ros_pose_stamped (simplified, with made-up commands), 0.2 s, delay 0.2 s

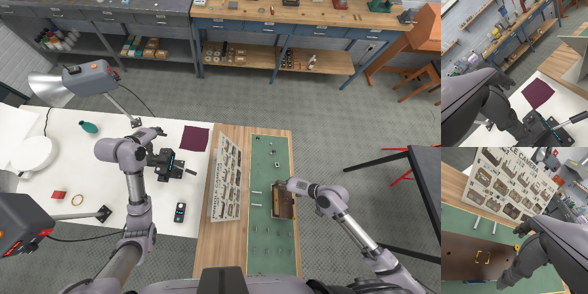R 267 -352 145, 1 -1 -100, 51 86 -1, 96, tips 15 -9 124, 26 102 125, 5 102 125, -11 40 66, -27 37 60. L 481 270 319, 0 0 -100, -94 34 0, 96, tips 15 12 123, 26 -105 124, 5 -106 125, -16 -106 122, -40 -102 103. Base. Head -3 69. Camera 216 -3 939, 36 -2 -93, -5 -100 0
right_pose: {position: {x: 0.2665, y: -0.3519, z: 0.1448}, orientation: {x: 0.264, y: 0.965, z: -0.004, w: 0.006}}
right_gripper: {position: 0.0960}
right_thumb: {thumb_x: 0.0146, thumb_y: -0.0087, thumb_z: 0.1240}
right_index: {index_x: 0.0256, index_y: 0.1024, index_z: 0.1255}
right_middle: {middle_x: 0.0050, middle_y: 0.1023, middle_z: 0.1253}
right_ring: {ring_x: -0.0113, ring_y: 0.0401, ring_z: 0.0660}
right_little: {little_x: -0.0270, little_y: 0.0374, little_z: 0.0599}
left_pose: {position: {x: 0.4806, y: 0.2696, z: 0.3194}, orientation: {x: -0.574, y: 0.819, z: -0.001, w: 0.002}}
left_gripper: {position: 0.0960}
left_thumb: {thumb_x: 0.0150, thumb_y: 0.0120, thumb_z: 0.1231}
left_index: {index_x: 0.0259, index_y: -0.1054, index_z: 0.1244}
left_middle: {middle_x: 0.0050, middle_y: -0.1062, middle_z: 0.1253}
left_ring: {ring_x: -0.0161, ring_y: -0.1063, ring_z: 0.1217}
left_little: {little_x: -0.0397, little_y: -0.1020, little_z: 0.1032}
base: {forward: 0.0000, left: 0.0000, turn_left: 0.000}
head: {pan: -0.050, tilt: 1.200}

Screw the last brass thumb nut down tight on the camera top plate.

right_pose: {position: {x: 0.2451, y: -0.3565, z: 0.1438}, orientation: {x: 0.083, y: 0.997, z: -0.003, w: 0.001}}
right_gripper: {position: 0.0956}
right_thumb: {thumb_x: 0.0148, thumb_y: -0.0078, thumb_z: 0.1241}
right_index: {index_x: 0.0251, index_y: 0.1024, index_z: 0.1257}
right_middle: {middle_x: 0.0050, middle_y: 0.1022, middle_z: 0.1252}
right_ring: {ring_x: -0.0115, ring_y: 0.0403, ring_z: 0.0655}
right_little: {little_x: -0.0273, little_y: 0.0377, little_z: 0.0596}
left_pose: {position: {x: 0.4805, y: 0.2699, z: 0.3194}, orientation: {x: -0.574, y: 0.819, z: -0.001, w: 0.002}}
base: {forward: -0.0002, left: 0.0000, turn_left: 0.000}
